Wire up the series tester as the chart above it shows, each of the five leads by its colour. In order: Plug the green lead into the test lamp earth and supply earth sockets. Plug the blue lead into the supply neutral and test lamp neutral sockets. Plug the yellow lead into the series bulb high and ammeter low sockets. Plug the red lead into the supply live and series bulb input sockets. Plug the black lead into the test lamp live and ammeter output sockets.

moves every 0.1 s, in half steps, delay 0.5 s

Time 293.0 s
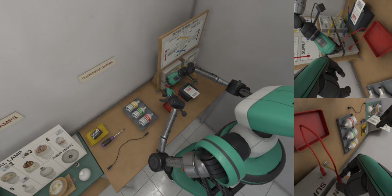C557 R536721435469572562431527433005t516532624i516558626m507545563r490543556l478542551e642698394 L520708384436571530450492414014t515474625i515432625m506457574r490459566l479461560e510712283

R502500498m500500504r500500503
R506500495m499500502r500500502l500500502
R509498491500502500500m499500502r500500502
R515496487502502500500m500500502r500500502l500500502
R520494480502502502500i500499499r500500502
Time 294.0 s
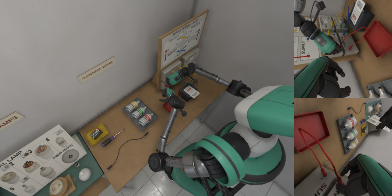C557 R539721433469572562430527434009t515530625i515564626m506542573r490541565l478539559e645699394 L520708384436571530450492414014t515474625i515432625m506457574r490459566l479461559e510712283

R509508511
R505506510
hold
hold
Ri500498500
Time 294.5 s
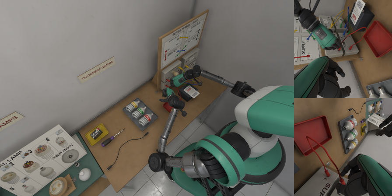C557 R546721430468568566427527437009t515530625i515564625m506543574r490540566l479539560e654702394 L520708384436571530450492414014t515474625i515432625m506457574r490459566l479461560e510712283

Ri500497500
hold
hold
R501500506
R501498508i501496499
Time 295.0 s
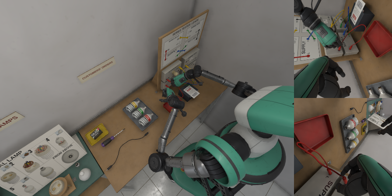C557 R546721431468568566427527437010t515530625i515565625m506544574r490540566l479539560e654702394 L520708384436571530450492414014t515474625i515432625m506457574r490459566l479461559e510712283

R497496508
R491498507
R487500507500502500500i500495499
R485500509
R483498514
R484496518i499500500
